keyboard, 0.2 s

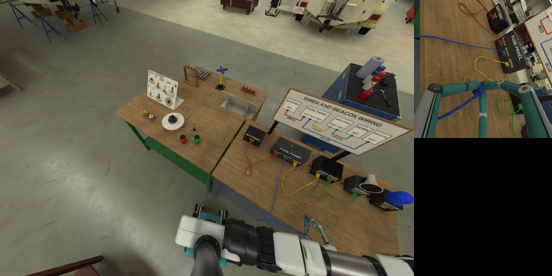R 626 1006 35, 1 47 88, 87 -44 22, 9, tips 0 -13 199, 7 4 197, -11 6 199. Base. Camera 1124, -1 84 54, 100 1 0

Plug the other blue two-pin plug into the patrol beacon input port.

> x9 index 1 1 1
